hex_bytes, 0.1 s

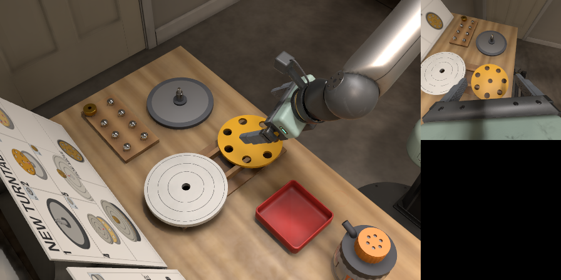R 99 667 566, -49 75 45, 55 -14 83, 110. Base. Camera 1622, 0 80 60, 100 0 0

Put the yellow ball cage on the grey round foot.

7CE81D85F88083D7E6000800800800
